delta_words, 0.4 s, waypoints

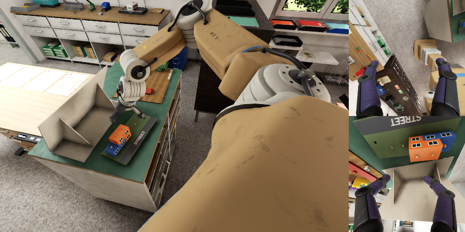R -233 488 444, -43 85 30, -57 0 -82, 74, tips 0 -46 146, 0 45 147. L -541 35 -225, 0 100 0, 56 0 83, 126, tips 0 75 146, 0 -74 147. Base. Head -56 49. Camera 665, 0 75 66, 100 0 0

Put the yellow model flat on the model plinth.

R right 0 tipaway 0 open 1t500499500i500501500 L right 1 tipaway 0 B457411564
